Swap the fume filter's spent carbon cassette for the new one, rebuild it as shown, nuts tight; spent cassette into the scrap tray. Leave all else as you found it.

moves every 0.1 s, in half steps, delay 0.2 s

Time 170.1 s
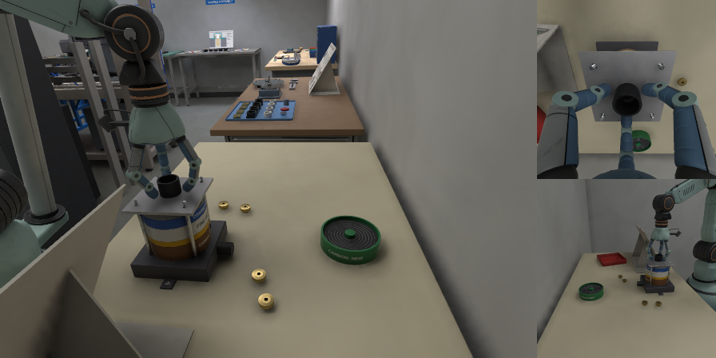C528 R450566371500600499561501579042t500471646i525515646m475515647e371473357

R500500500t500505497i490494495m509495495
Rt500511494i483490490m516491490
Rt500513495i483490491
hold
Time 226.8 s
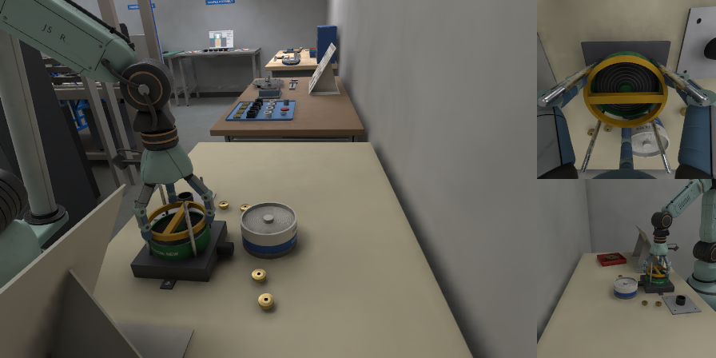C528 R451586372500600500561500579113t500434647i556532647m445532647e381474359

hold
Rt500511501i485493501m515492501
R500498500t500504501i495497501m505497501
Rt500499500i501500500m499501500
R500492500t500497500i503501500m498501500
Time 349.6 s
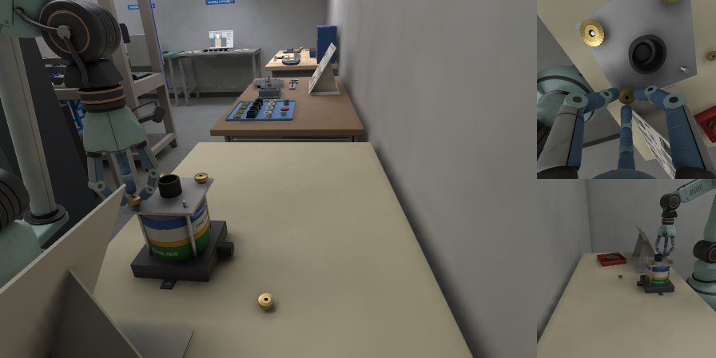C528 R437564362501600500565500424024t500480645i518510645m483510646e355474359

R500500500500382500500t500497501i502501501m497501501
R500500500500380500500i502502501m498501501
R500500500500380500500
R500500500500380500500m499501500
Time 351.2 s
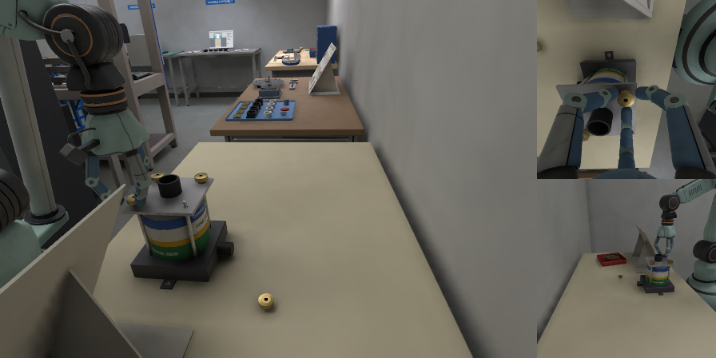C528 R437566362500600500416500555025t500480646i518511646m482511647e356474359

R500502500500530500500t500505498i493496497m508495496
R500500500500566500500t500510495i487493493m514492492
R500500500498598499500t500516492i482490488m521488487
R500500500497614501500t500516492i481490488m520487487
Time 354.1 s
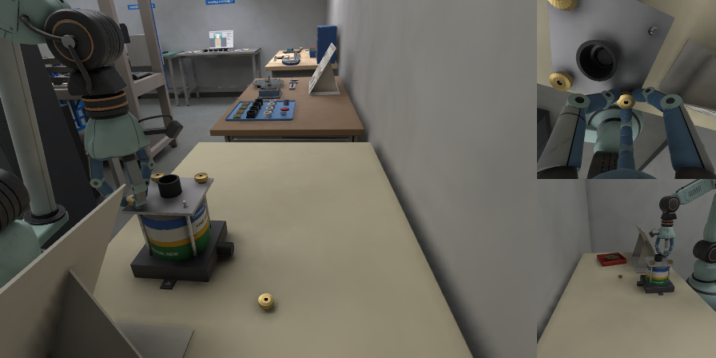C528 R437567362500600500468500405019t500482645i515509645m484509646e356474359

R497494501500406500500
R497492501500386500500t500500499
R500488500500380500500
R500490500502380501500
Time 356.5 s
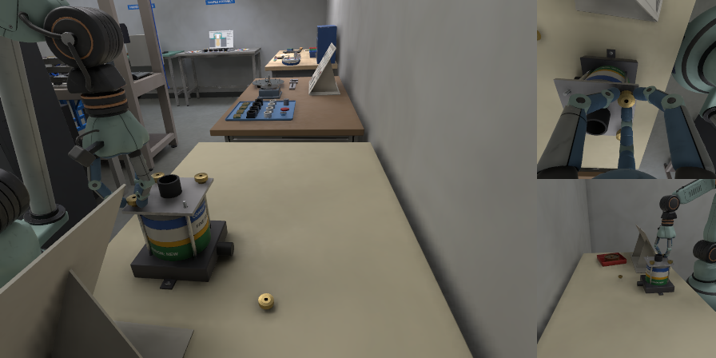C528 R437566362500600500416500554023t500481647i517510647m483510647e356474359

R500502500500600500500t500521488i475486483m526484482
R500500500500614500500t500519490i476488485m523484484
R500500500499616502500t500521488i473488482m525481481
R500500500499616502500
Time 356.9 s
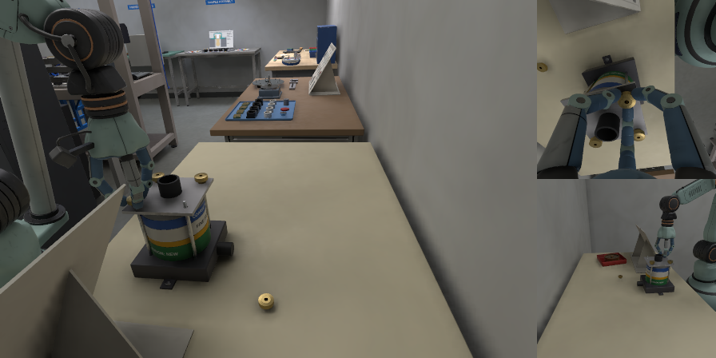C528 R437567362500600500457500590019t500483646i516507645m486511646e356474359

R500500500498618499500
R500500500498618499500t500519490i475489485m521482485
R500500500500618500500t500521488i472488482m524481482
R500500500500618500500
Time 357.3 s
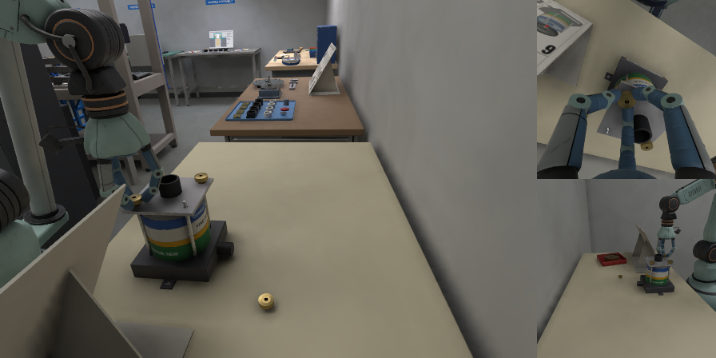C528 R437567362500600500541500591019t500483646i516508645m486511646e356474359

R500500500500618500500i472488482
R500500500500616500500m524481482
R500500500500616500500
R500500500499618502500
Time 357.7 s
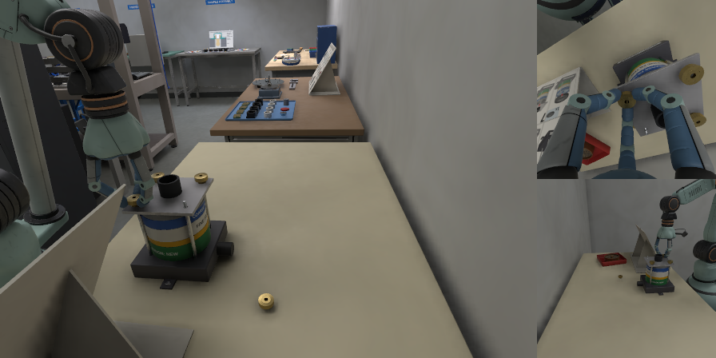C528 R437567362500600500596500527019t500483646i516508645m486510646e356474359

R500500500499618502500
R500500500500616500500
R500500500498618499500i472490482m524480482
R500500500497618501500
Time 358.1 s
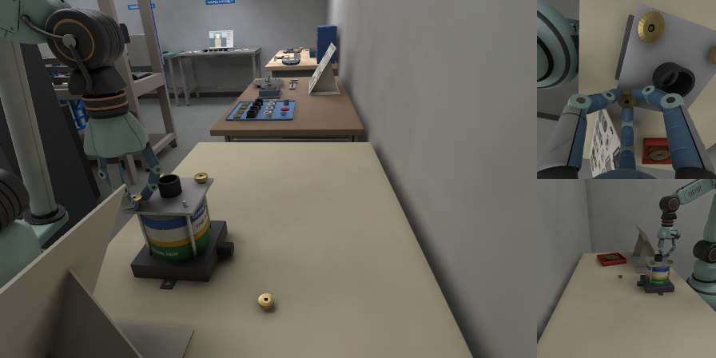C528 R437567362500600500583500444019t500483646i516508645m486510646e356474359

R501500498500618500500
R499500497500616500500
R498500499500608500500
R498500499500568500500
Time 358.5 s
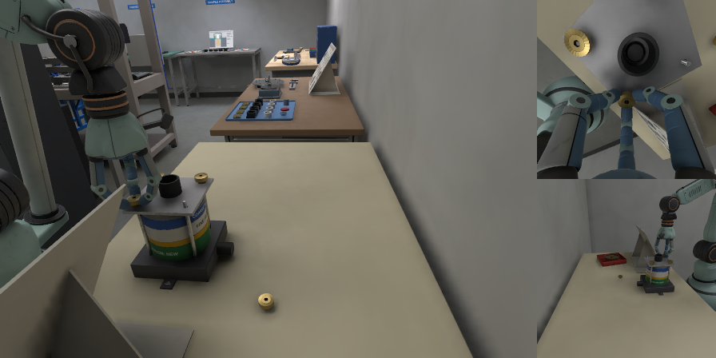C528 R437567362500600500509500400019t500483646i515509645m484509646e356474359

Ri474487483m525482481
hold
hold
R498496499t500511495i486493493m514491492
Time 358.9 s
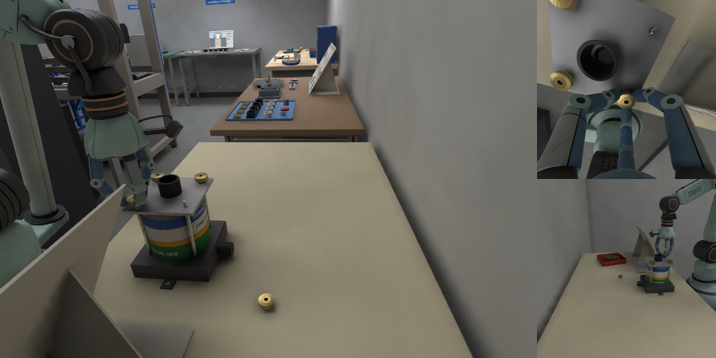C528 R437567362500600501469501405019t500483646i514510645m484508646e356474359

R497494498499492502500t500501500i499500500m501500500
R497494498500450500500t500498500i502501500m498501500
R498494499500406500500t500498500i502502500m497502500
R498490499500384500500t500499499i501501499
R500488500500380500500m499501500
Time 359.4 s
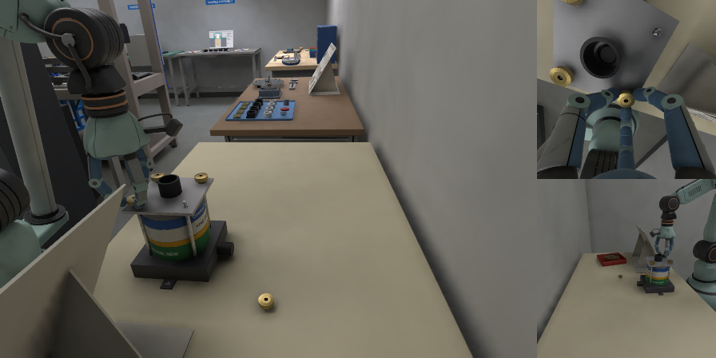C528 R437566362500600500493500400024t500479647i517511646m483509646e356474359

R500490500502378501500
R500496500502380501500t500499500i501500501m499501500
R500500500502380501500i502500501
R500502500500382500500t500498500i502500501
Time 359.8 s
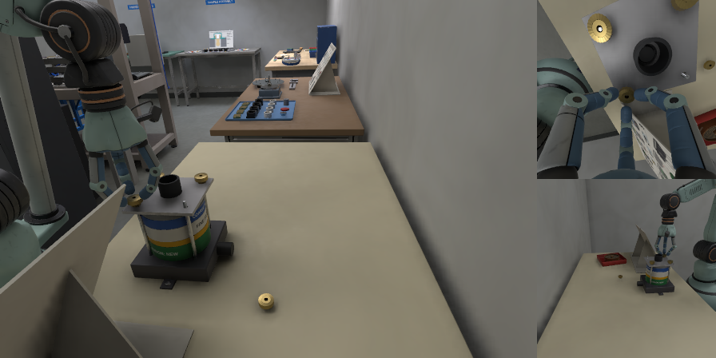C528 R437564361500600500573500432026t500479646i517511645m481510646e355474359

R500500500500380500500i502500501
R500500500502378501500
R500500500502380501500
R500500500501380498500
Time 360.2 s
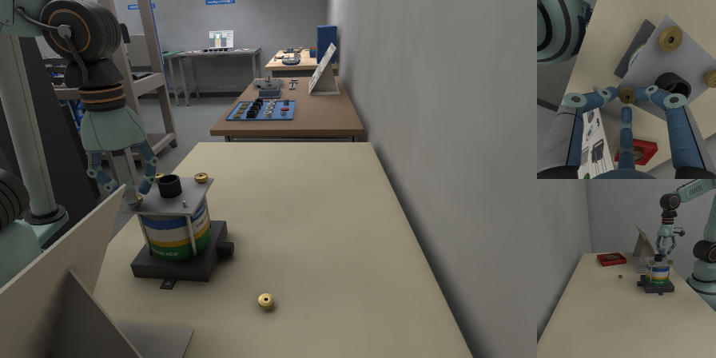C528 R437564361500600500599500514029t500477646i519511646m480511646e355474359

R500500500501380498500m499501500
R500500500500380500500
R502500501500380500500
R500500500500382500500
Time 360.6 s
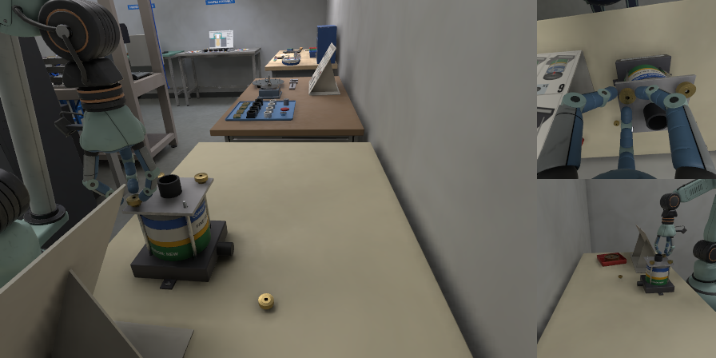C528 R437564361500600500550500586030t500477646i520511647m480512646e355474359

R500500500500382500500
R500502500500382500500
R500508500500380500500
R500512500500388500500t500504500i496498500m503498500
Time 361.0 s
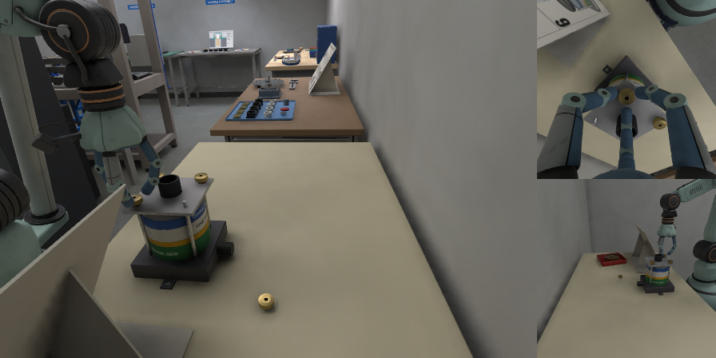C528 R437564362500600500465500594031t500477646i520511647m480512646e355474359

R500512500500430500500
R502508501i495498500m504498501
R502504501500508500500t500504501i497498500m504498501
R500502500500530500500t500500501i499499499m501499499
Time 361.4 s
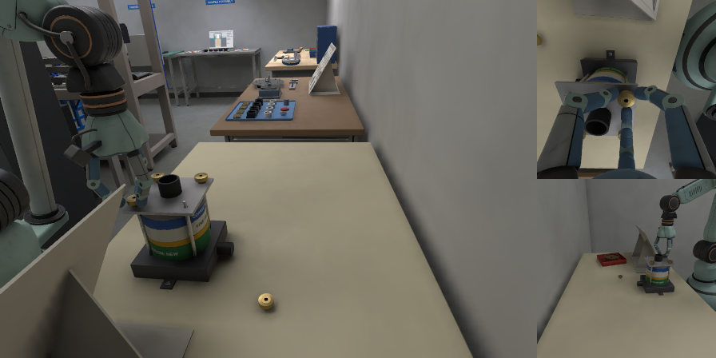C528 R437566362500600500416500553025t500480646i517510647m482511646e356474359

R500500500500566500500t500507497i489494494m509494494
R500500500500598500500t500515492i479489488m518488488
R500500500500614500500t500518490i476488485m522486486
R502500501500618500500t500520488i474487482m524484483
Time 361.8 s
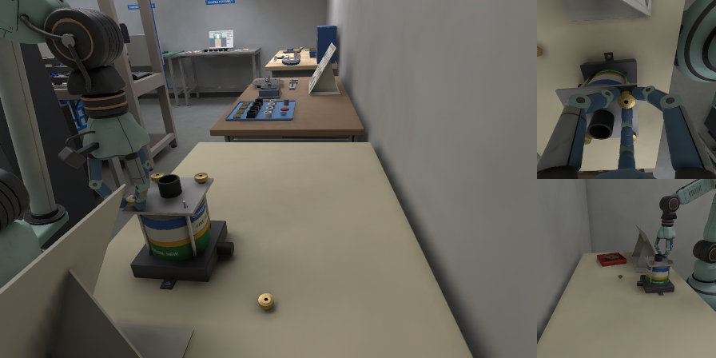C528 R437567362500600500439500579021t500481647i516508646m484510646e356474359

R502498501498616499500t500520488i473487481m526482481
R503498499498616499500i473488482m524481482
R503498499500616500500
R503498499500618500500i472489482
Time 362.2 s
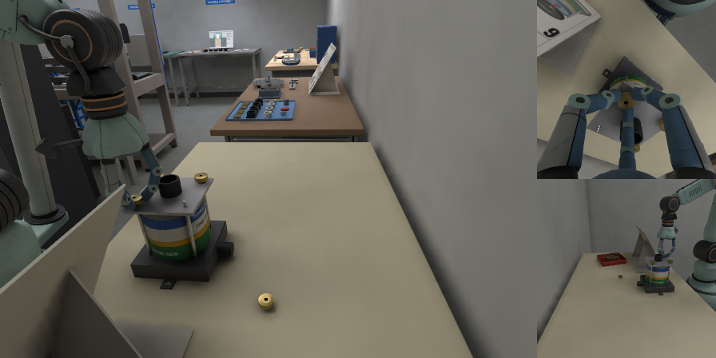C528 R437567362500600500521500598019t500483645i515506645m485511646e356474359

R503498499499618502500
R501498498499616502500
R502498497500616500500
R502498497498618499500
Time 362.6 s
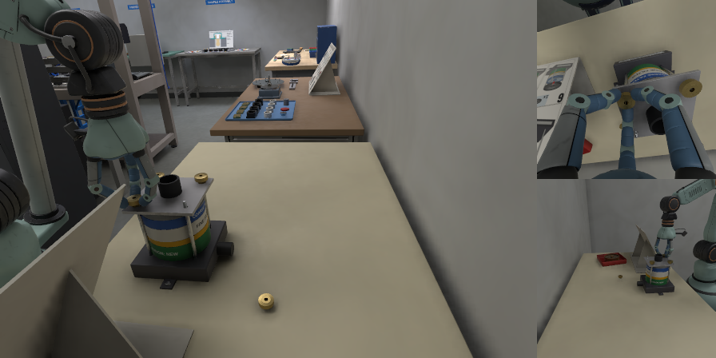C528 R437567362500600500588500547019t500483645i515507645m485511646e356474359

R499498497498618499500i472489482m524480482
R499498497500616500500
R499498497500614500500
R499498497499616502500
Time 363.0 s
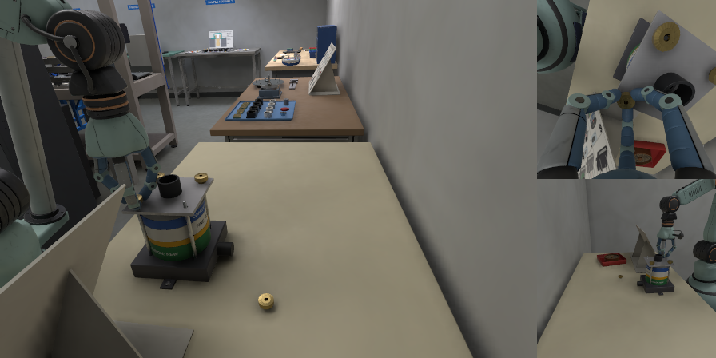C528 R437567362500600500593500462019t500483645i515506645m485511646e356474359

R498498496499618502500i472490482
R497498498499618502500
R497498498499616502500
R497498498500608500500
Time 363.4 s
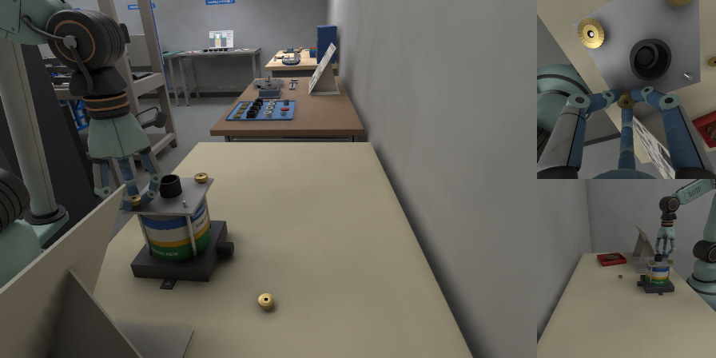C528 R438567362500600500531500405019t500482645i514507645m484510646e357474359

R496498499498568499500
R496498499500524500500
R497498501500504500500i476485483m527486482
hold
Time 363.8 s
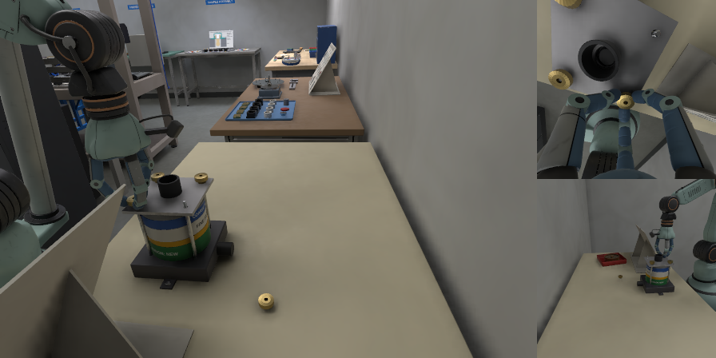C528 R438567362500600500469500405019t500483645i512511645m482506646e356474359

Ri477484483m529488482
Rt500515492i482487488m522490487
R496496499t500505498i493496497m508496497
R496494499500490500500t500499500i501501500m499500500
R496494499500450500500t500498500i502502500m497501500
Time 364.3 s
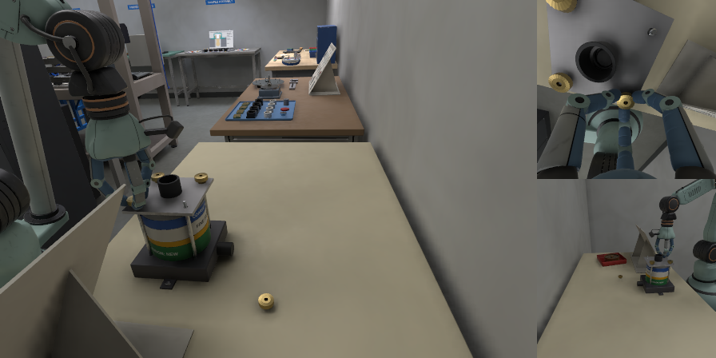C528 R438567362500600500468500405020t500482645i512511646m482506646e356474359

R496494499502404501500
R498490499502384501500m499501500
R500486500500380500500
R500490500500382500500
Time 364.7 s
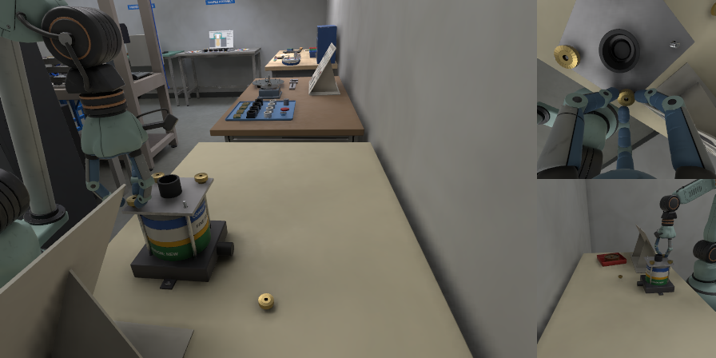C528 R437565361500600500527500404026t500479646i515514646m479507646e355474359

R500496500500380500500i503500500m500501500
R500500500500380500500t500498501i504499501m500503501
R500500500502380501500i504499501m500503501
R500500500502380501500t500498501i503499501m500503501
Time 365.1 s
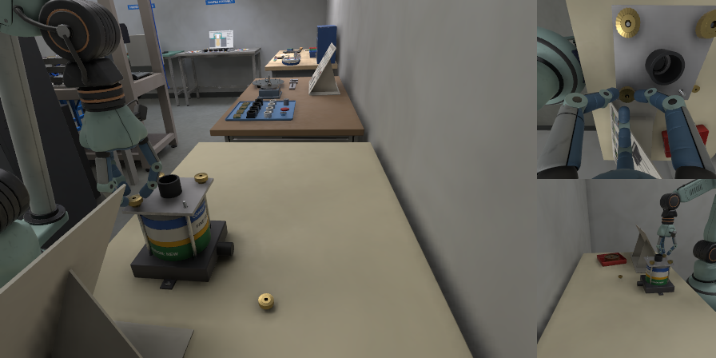C528 R437564361500600500591500460026t500479646i517513646m480508646e355474359

R500500500500382500500i502500500m500502500
R500500500500382500500t500499500
R500500500500380500500i501500500
R500500500500380500500
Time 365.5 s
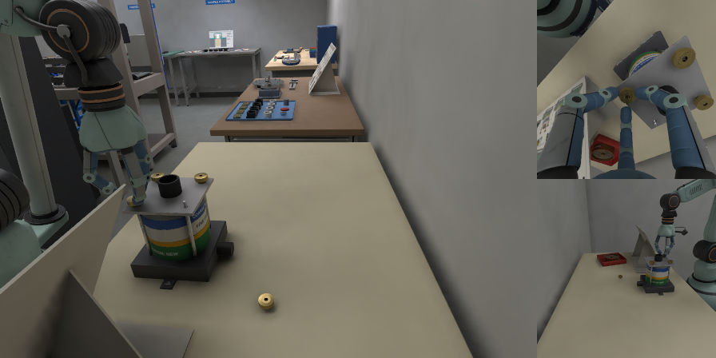C528 R437564361500600500589500546030t500477646i520512647m480511647e355474359

R500500500500380500500
R500500500502380501500
R500500500502380501500
R500500500500380500500
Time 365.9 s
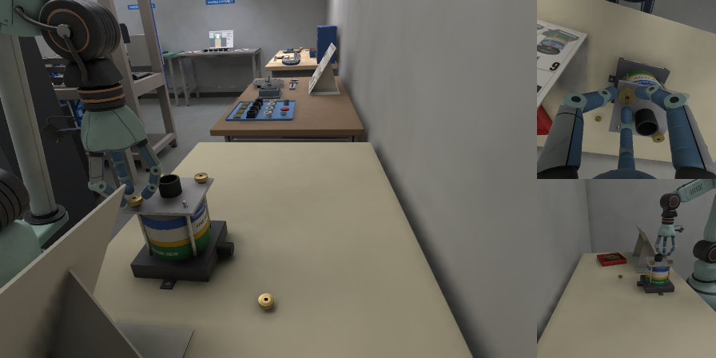C528 R437564361500600500520500598030t500477646i520512647m480511646e355474359

R500502500500382500500
R500508500500382500500
R500514500501388498500t500504500i496497500m504498500
R502512501501430498500
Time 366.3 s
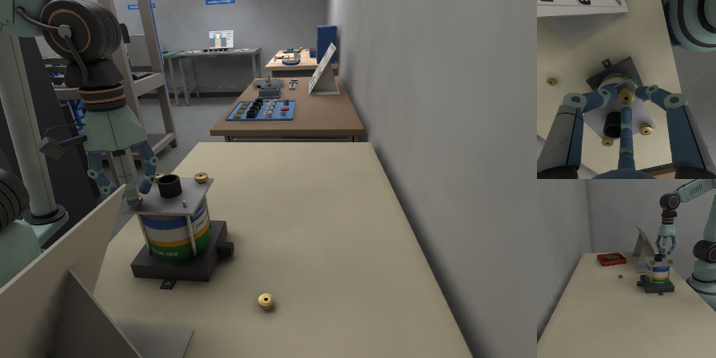C528 R437565361500600500436500577030t500477646i520512647m480511646e355474359

R502508501t500504500i495497500m504498500
R500504500500508500500t500502499i496498498m504498498
R500502500500528500500t500508496i489494494m511493494
R500500500500564500500t500514493i482490489m518489489
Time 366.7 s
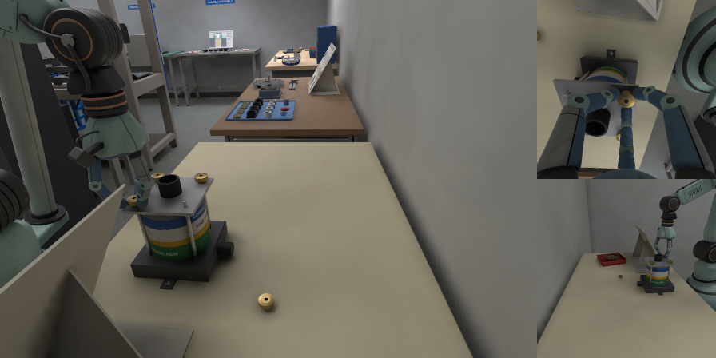C528 R437566362500600500417500556023t500480646i517509647m483510647e356474359

R500500500500598500500t500516492i480490488m520488488
R500500500500612500500t500516492i479489487m521487487
R500500500499616502500t500518491i477488485m523485485
R500500500499618502500t500520489i474487482m525484482
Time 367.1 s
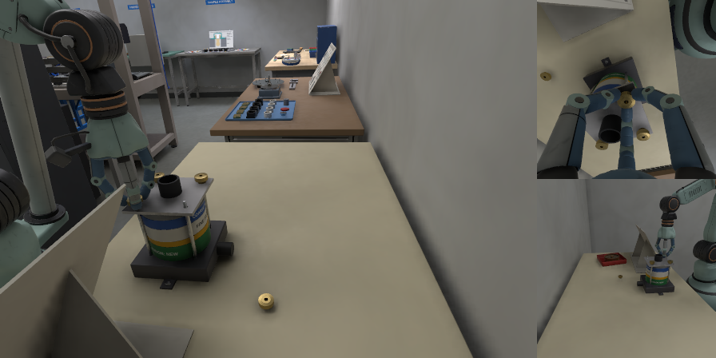C528 R437567362500600500467500594020t500482645i515508645m484510646e356474359

R502500501498616499500m525482482
R503498499498618499500
R501498498500618500500m524481482
R501500498500616500500
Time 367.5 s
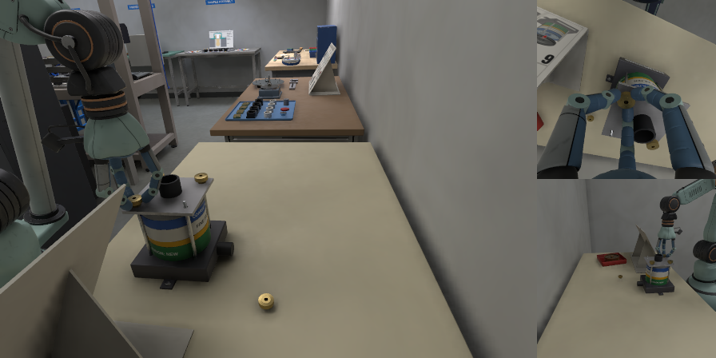C528 R437567362501600500551500586019t500483645i516506645m485511645e356474359

R501498498499616502500i473489483
R501498498500616500500
R501500498500618500500
R499498497500616500500
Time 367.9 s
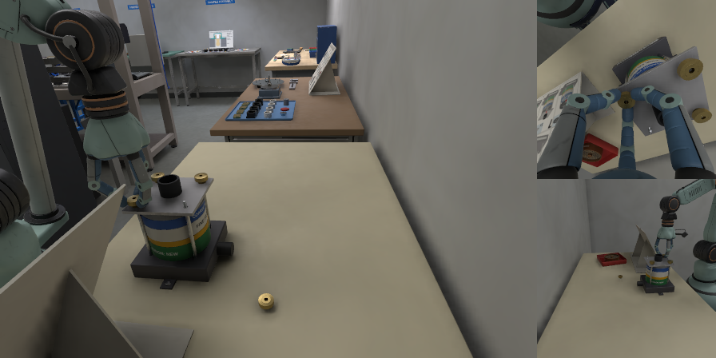C528 R437567362500600500599500516019t500482645i515506645m485511645e356474359

R499498497500616500500i473490483m523480482
R499500497498618499500
R499500497499618502500
R499498497499616502500
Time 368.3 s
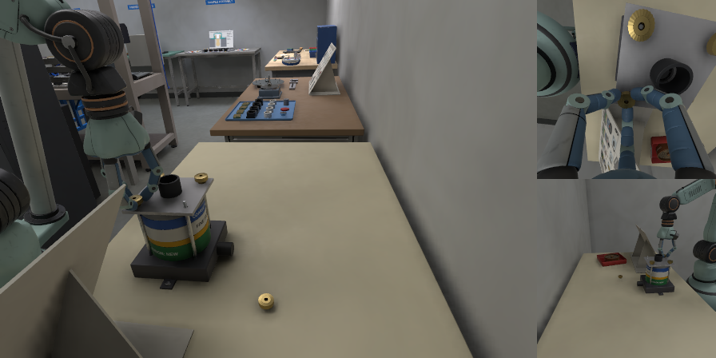C528 R437567362501600500576500435019t500482645i515508645m484509645e356474359

R498498499499618502500
R497498498500618500500i476486483m527486482
R497500498498610499500
R497498501498568499500i477485483
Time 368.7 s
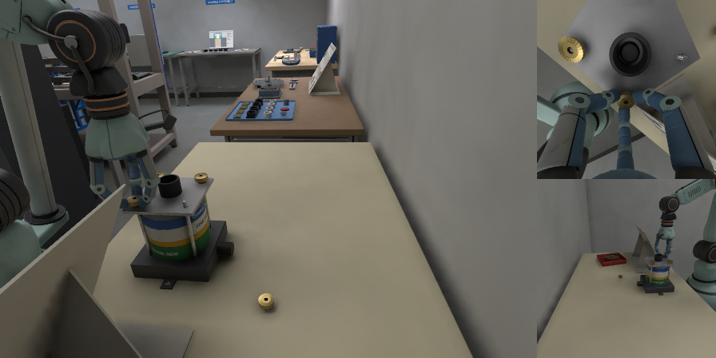C528 R438567362500600500498500400019t500482645i513510645m482506645e357474359

R497498501
hold
hold
R496496499t500510495i487492493m515493492
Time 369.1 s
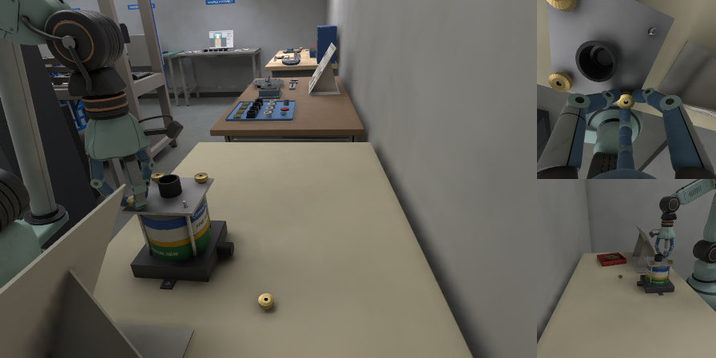C528 R438567362501600500468500405019t500482645i513510645m483507645e356474359

R496494499501492503500t500499500i499500500m501500500
R496494499501450503500t500498500i502501500m498501500
R498494499500406500500t500498500i501501499
R498490499501386498500m498501500
R500486500502384501500
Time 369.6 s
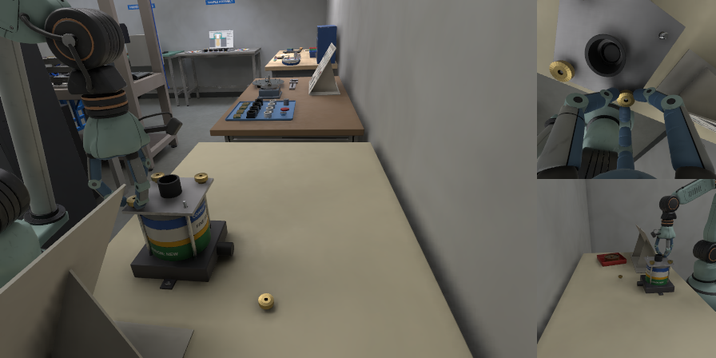C528 R437566362500600500503500400024t500479646i516512646m482508646e356474359

R500490500502384501500
R500496500500384500500i502500500m500501500
R500500500500382500500t500499501i503501501m499502501
R500500500500384500500t500498501i504501501m499503501
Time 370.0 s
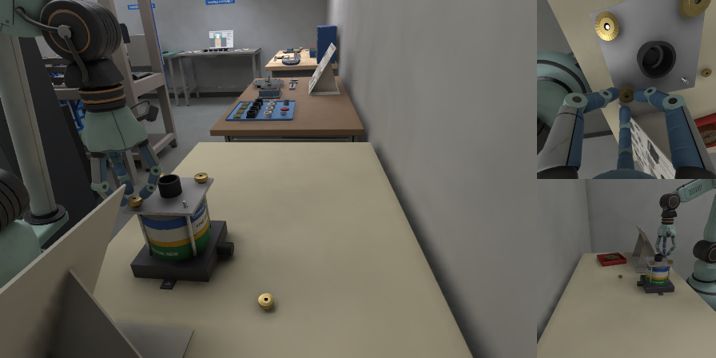C528 R437564361500600500579500439025t500479646i516511645m481508646e355474359

R500500500502384501500
R500500500502382501500i502500501
R500500500500382500500t500499500
R500500500500384500500m500501500
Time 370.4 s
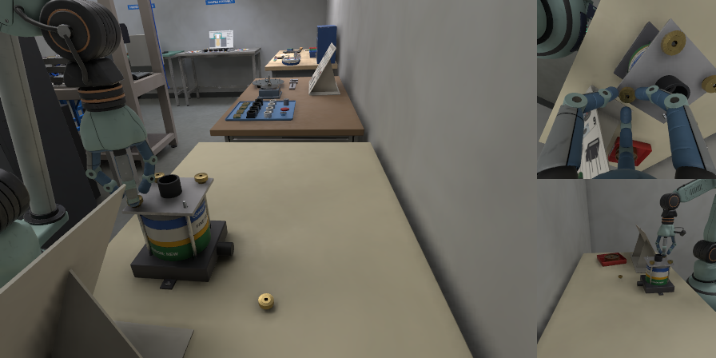C528 R437564362500600500598500521030t500477646i520512646m480511647e355474359

R500500500502384501500
R500500500502382501500
R500500500500384500500
R500500500501384498500
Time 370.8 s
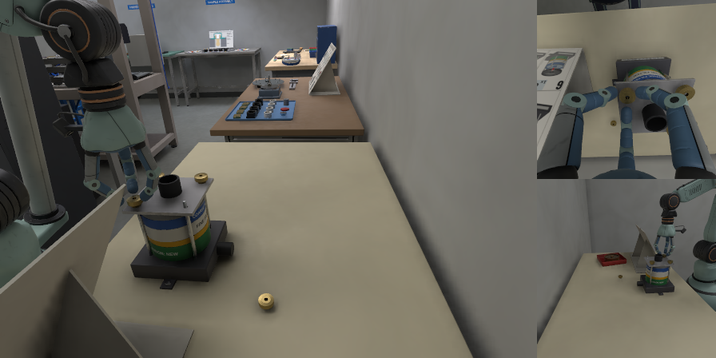C528 R437564361500600500546500589031t500477646i520512647m480512647e355474359

R500500500500382500500
R500500500500380500500
R500500500500382500500
R500502500502384501500
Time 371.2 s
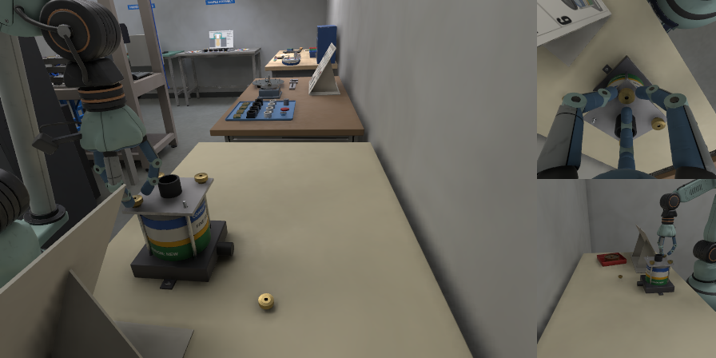C528 R437564362500600500462500592031t500477646i520512647m480512647e355474359

R500508500502384501500
R500514500501390498500t500505500i495497500m504497500
R500514500501430498500
R500508500500478500500t500505500i495497500m504497500
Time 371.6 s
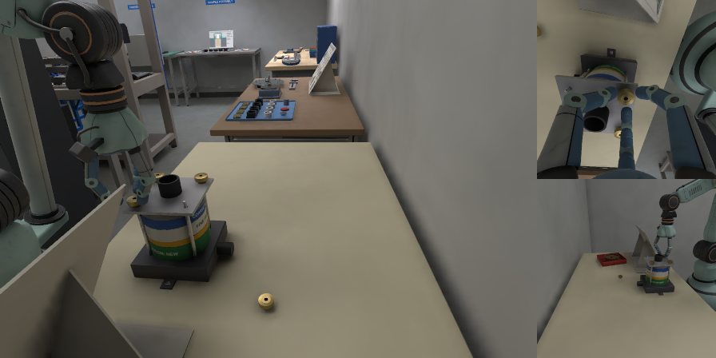C528 R437566362500600500405500531029t500478646i519511647m481511647e356474359

R502504501500508500500t500505497i493496496m508496496
R502502501500530500500t500518490i478487485m523487485
R500500500500566500500t500524486i470483477m530482477
R500500500498600499500t500522488i472485480m527483480
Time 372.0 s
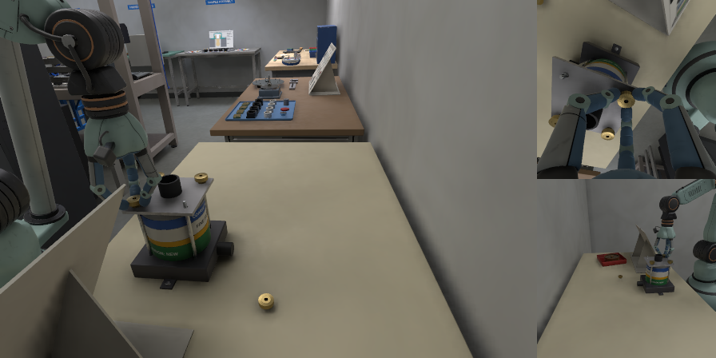C528 R437567362500600500405500531020t500482645i515508646m484510646e356474359

R500500500498616499500t500525485i468483475m530481476
R500498500500620500500t500528482i465481470m534479471
R500498500500620500500t500531479i462480465m537477466
R500498500499620502500t500532477i461479462m538476463
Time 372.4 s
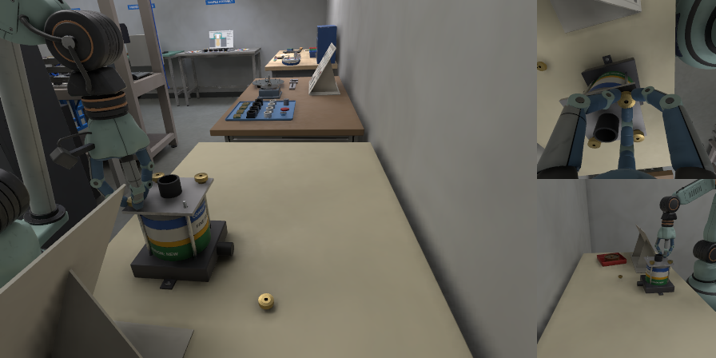C528 R437567362500600500456500590018t500483645i515508645m485510645e356474359

R500498500499620502500
R500500500499620502500t500528482i464482470m532477471
R500498500498618499500t500526483i464483471m531477472
R500498500498618499500t500530480i461481465m535475466
